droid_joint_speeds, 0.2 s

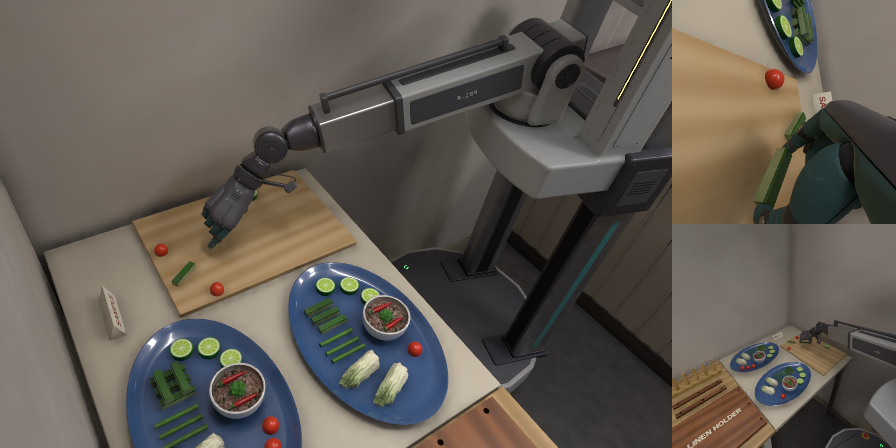R joints -3 75 142 26 -38 -78, 769 76 52, 35 -26 -90, 55 83 -3, 30, tips 15 12 122, 16 83 123, 7 33 73, -8 29 67, -17 31 59. Torso joints 702. Base. Camera 804 893 879, -25 -67 -70, -96 26 9

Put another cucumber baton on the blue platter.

[-0.16, -0.05, -0.100, 0.46, -0.20, -0.76, 0.83, 0.000, 0.000, 0.000, 0.000, 0.000, 0.000, 0.000, 0.000, 0.000, 0.000, 0.000, 0.000, 0.000, 0.000, 0.000, 0.000, 0.000, 0.000, 0.00]
